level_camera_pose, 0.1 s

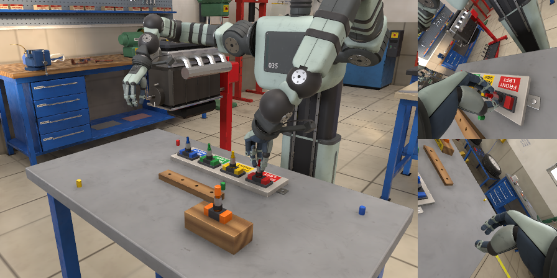R -229 257 1070, 1 100 0, -46 0 -89, 22, tips 12 22 104, 20 56 105, 5 57 105, -8 34 55. L 126 348 777, 0 100 0, 26 0 -97, 16, tips 12 -25 104, 20 -53 105, 5 -54 105, -9 -35 49. Base. Camera 411, 0 34 94, 100 0 0
R443564518501600500454500411022t500500500i500500500m500500500r500500500 L531587444500600500526500403016t500500500i500500500m500500500r500500500 B500500500

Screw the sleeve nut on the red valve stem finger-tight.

Rt500499500 L532587444500600501566500425017t500501500i500499500r500501505
